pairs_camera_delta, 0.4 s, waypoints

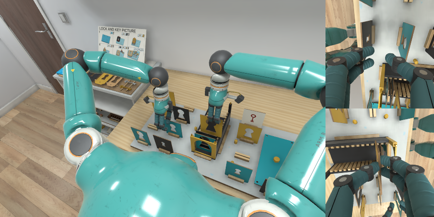R 204 38 725, 12 76 64, -48 61 -63, 0, tips 0 -7 145, 12 6 146, -12 6 146. L 13 67 817, 12 76 64, 48 -61 63, 18, tips 0 18 146, 12 -17 147, -12 -17 147. Base. Camera 798, -16 -69 -71

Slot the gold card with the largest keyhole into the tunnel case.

R: position x=-9 y=+9 z=+20 rotation rx=+0.2 ry=-0.2 rz=+0.2 thumb thumb_x=+0 thumb_y=+26 thumb_z=-16 index index_x=+0 index_y=-21 index_z=-12 middle middle_x=+0 middle_y=-21 middle_z=-12 | L: position x=-111 y=+0 z=+31 rotation rx=+0.0 ry=-0.2 rz=+0.3 grip=+1 thumb thumb_x=+0 thumb_y=+0 thumb_z=+0 index index_x=+0 index_y=+0 index_z=+0 middle middle_x=+0 middle_y=+0 middle_z=+1 | base forward=+0 left=+0 turn_left=+0.0
